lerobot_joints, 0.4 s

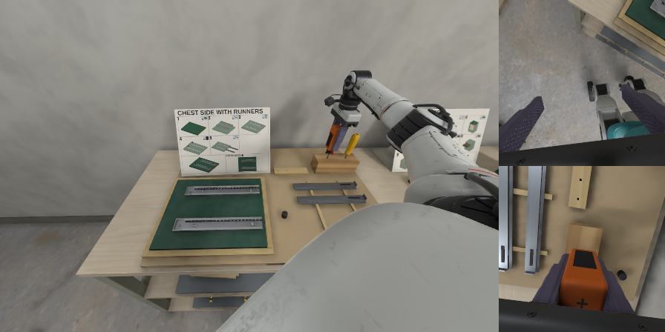R joints 67 73 -50 40 -108 97 -89, 384 -723 947, 0 0 -100, 80 -61 0, 42. L joints 120 58 -84 119 -59 109 -112, 330 239 1146, 0 0 -100, 0 -100 0, 128. Torso joints 382. Base. Head -39 41. Camera 136 -53 1359, 59 -47 -66, -63 -78 0
{"right_j1.pos": 67.4, "right_j2.pos": 72.7, "right_j3.pos": -49.8, "right_j4.pos": 40.1, "right_j5.pos": -108.4, "right_j6.pos": 96.7, "right_j7.pos": -88.7, "right_grip.pos": 33, "left_j1.pos": 120.0, "left_j2.pos": 57.9, "left_j3.pos": -83.7, "left_j4.pos": 119.4, "left_j5.pos": -59.3, "left_j6.pos": 108.5, "left_j7.pos": -112.4, "left_grip.pos": 100, "t1.pos": 382.3, "forward.pos": 0.0, "left.pos": 0.0, "turn_left.pos": 0.0, "pan.pos": -38.8, "tilt.pos": 41.2}

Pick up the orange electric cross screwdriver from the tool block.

{"right_j1.pos": 79.3, "right_j2.pos": 71.3, "right_j3.pos": -50.3, "right_j4.pos": 38.2, "right_j5.pos": -115.9, "right_j6.pos": 104.9, "right_j7.pos": -90.4, "right_grip.pos": 25, "left_j1.pos": 119.9, "left_j2.pos": 58.0, "left_j3.pos": -83.7, "left_j4.pos": 119.4, "left_j5.pos": -59.3, "left_j6.pos": 108.5, "left_j7.pos": -112.4, "left_grip.pos": 100, "t1.pos": 382.5, "forward.pos": -0.3, "left.pos": 0.0, "turn_left.pos": 0.0, "pan.pos": -38.7, "tilt.pos": 41.2}
